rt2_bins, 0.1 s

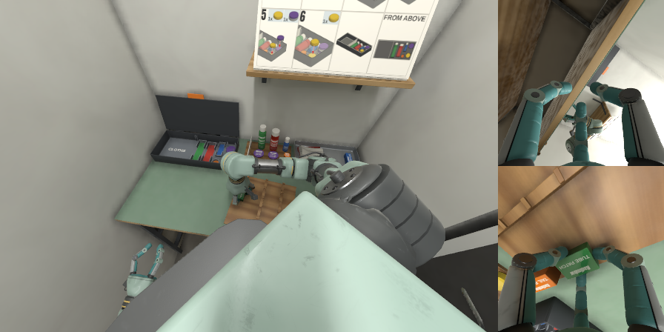R 382 -268 823, 4 -7 -100, 45 89 -4, 43, tips 0 -32 145, 24 14 145, -25 15 145. L 439 111 777, 66 -75 0, 66 58 49, 33, tips 0 25 147, 21 -12 147, -22 -12 147. Base. Head -42 52. Camera 80 -51 1504, 46 -41 -79, -67 -74 0

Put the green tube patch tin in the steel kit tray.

0 127 128 130 128 128 128 204 128 128 128 128 128 128 128 128 128 128 128 128 128 128 128 195 128 128 128 128 128 128 128 128 128 128 128 128 128 128
